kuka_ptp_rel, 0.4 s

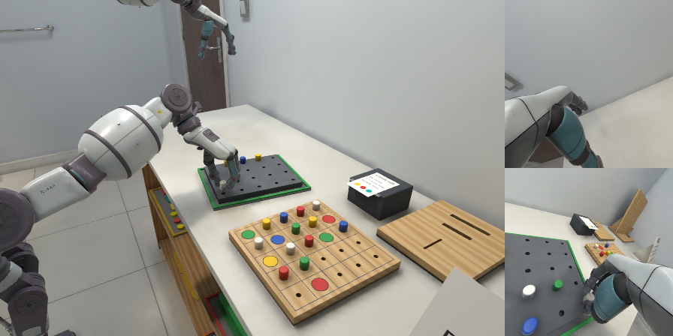R joints 17 24 -6 107 -10 -99 70, 591 -417 62, 1 1 -100, 41 -91 0, 9, tips 22 45 152, 34 74 154, 9 74 154. L joints 102 22 -95 76 59 -65 63, 879 -3 341, 0 0 -100, -100 0 0, 119, tips 22 14 152, 30 -130 154, 6 -130 154. Torso joints 549. Camera 174 -1078 512, 55 69 -47, 77 -64 -3

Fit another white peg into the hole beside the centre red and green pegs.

R: PTP_REL {A1 1.57, A2 2.94, A3 3.52, A4 1.59, A5 3.31, A6 -3.12, A7 -2.45}
R: GRIP(0.0)
R: SET_thumb({thumb_x -0.2, thumb_y -6.2, thumb_z 2.9})
R: SET_index({index_x 0.6, index_y 2.6, index_z 0.9})
R: SET_middle({middle_x 0.3, middle_y 2.7, middle_z 1.0})
L: PTP_REL {A1 0.09, A2 -0.05, A3 0.02, A4 0.02, A5 -0.02, A6 -0.08, A7 0.03}
